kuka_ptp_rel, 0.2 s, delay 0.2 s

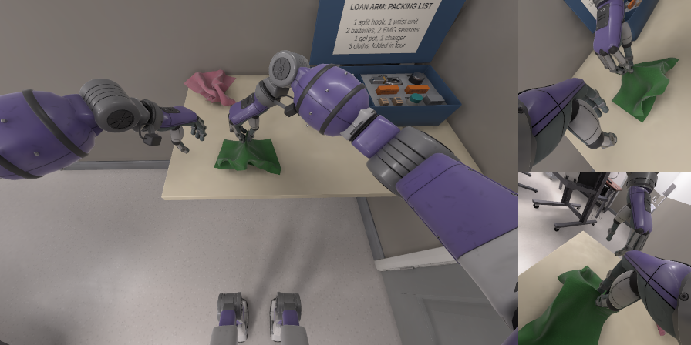R joints 81 14 -56 70 79 -74 -54, 532 41 839, 0 1 -100, -6 100 1, 1, tips 15 36 125, 22 52 126, 4 52 126, -13 48 122. L joints 80 61 -69 111 59 -49 17, 503 185 853, 0 0 -100, -82 58 0, 40, tips 15 -19 125, 21 -74 125, 4 -74 125, -13 -74 122. Torso joints 421. Base. Head 0 60. Camera 157 0 1285, 50 0 -87, 0 -100 0

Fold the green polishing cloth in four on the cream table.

R: PTP_REL {A1 1.08, A2 0.39, A3 0.58, A4 1.47, A5 0.38, A6 -1.44, A7 1.58}
R: GRIP(0.0)
